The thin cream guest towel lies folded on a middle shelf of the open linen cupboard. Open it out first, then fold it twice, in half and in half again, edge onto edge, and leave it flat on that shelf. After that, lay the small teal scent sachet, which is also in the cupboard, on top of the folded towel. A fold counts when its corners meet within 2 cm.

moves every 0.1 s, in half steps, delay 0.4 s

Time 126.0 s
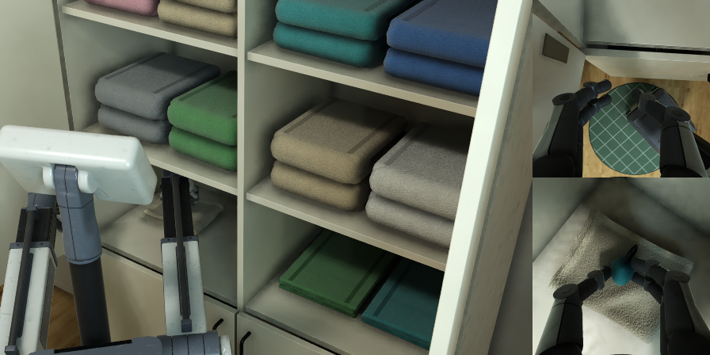C531 R448785685500587550599494511026t500479646i512521646m488521646e453738631 L390775620520593531585500447026t500522645i512479647m488479647e381729578

Rt500496500i500504500m500505500
Rt500491500i500508500m500509501
hold
hold
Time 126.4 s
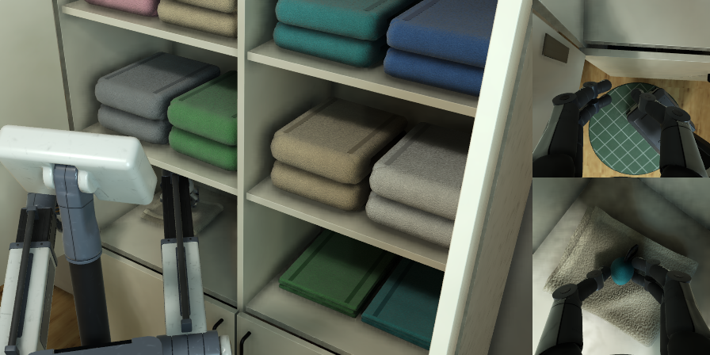C531 R448786686500588547599494511029t500477646i512523647m488522646e453739633 L390775620520593531585500447026t500522645i512479647m488479647e381729578

Rm500502500
hold
hold
hold
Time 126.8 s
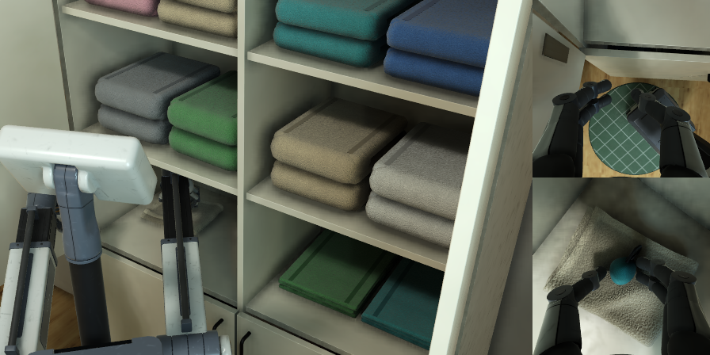C531 R448786686500588547599494511044t500469646i512530647m488530647e453739633 L390775620520593531585500447026t500522645i512479647m488479647e381729578

R502480489511500502500
R505460479523500504500
R510454464529500505500
R515460451529500505500
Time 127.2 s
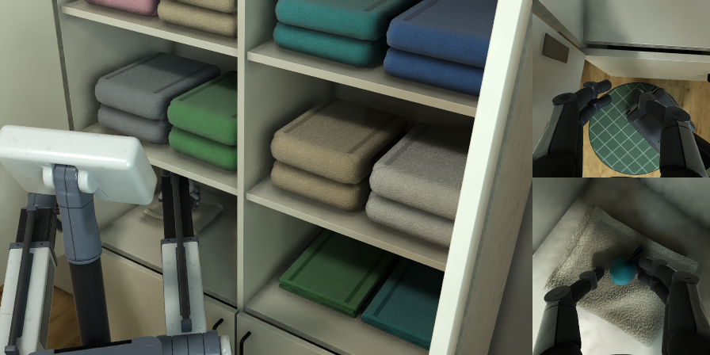C531 R448786686500588547599494511048t500467646i512532647m488532647e453739633 L390775620520593531585500447026t500522645i512479647m488479647e381729578

R531474428519504505500
R546488408506508501500
R557498400500508500500
R561504399498508498500
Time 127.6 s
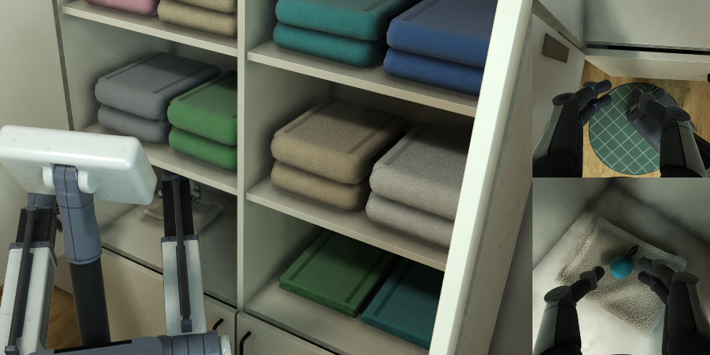C531 R449780682498581558599495510048t500467646i512532647m488532647e455737623 L390775620520593531585500447026t500522645i512479647m488479647e381729578

R566514404492510499500
R569522412488512500500
R572528418484514501500
R569528422486512500500
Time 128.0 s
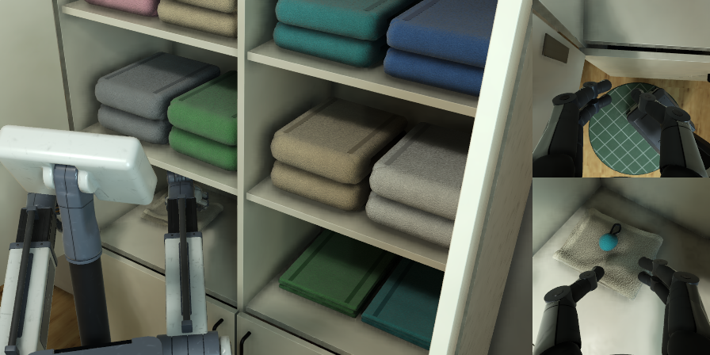C531 R458776665499576565600497506048t500467646i512532647m488532647e462738602 L390775620520593531585500447026t500522645i512479647m488479647e381729578

R545518450490508502500
R515508481
hold
hold
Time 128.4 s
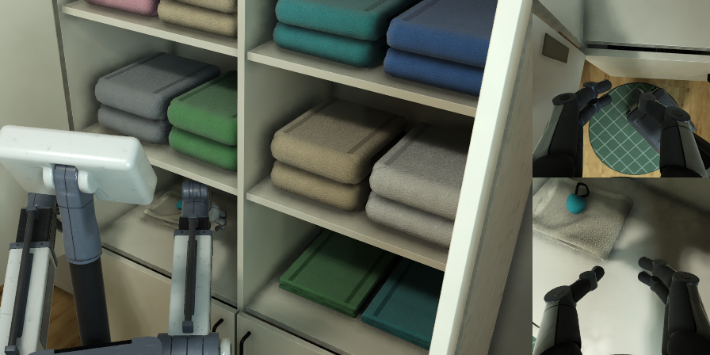C531 R472780646504580559600497498048t500467646i512532647m488532647e471740586 L390775620520593531585500447026t500522645i512479647m488479647e381729578

hold
hold
hold
R502502500
